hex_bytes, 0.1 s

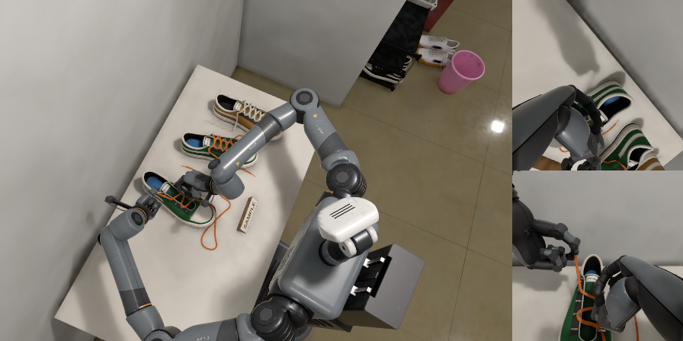R -101 1326 384, -37 89 -29, -66 -3 75, 0, tips 16 39 107, 24 50 109, 6 44 68, -13 41 61. L -194 1295 386, 42 29 86, 20 -95 23, 0, tips 17 -41 107, 24 -50 108, 6 -45 64, -13 -42 57. Base. Camera 1452, 10 93 34, 99 -11 0

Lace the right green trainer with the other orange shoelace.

800800800800800800FFF80080080080080080080080080080080080081283E81F76E75A90AFFF800800800800800800800800800800800800800800800
